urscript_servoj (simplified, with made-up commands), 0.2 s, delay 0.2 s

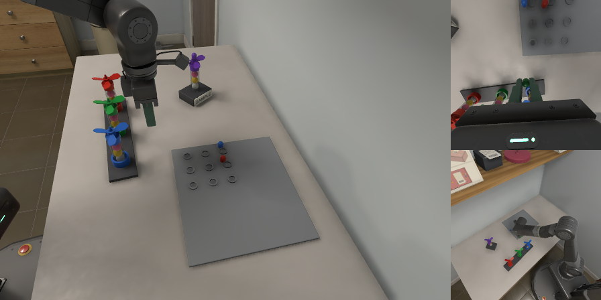R joints -39 36 84 0 60 22, 490 269 131, 1 0 -100, 30 -95 0, 15. Torso joints 400. Base. Camera 670 -244 573, 1 69 -72, 100 4 5
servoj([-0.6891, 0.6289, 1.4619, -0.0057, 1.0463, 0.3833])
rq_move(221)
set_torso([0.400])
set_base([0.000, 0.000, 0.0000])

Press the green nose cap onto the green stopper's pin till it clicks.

servoj([-0.8726, 0.5209, 1.5460, -0.0019, 1.0804, 0.6307])
rq_move(254)
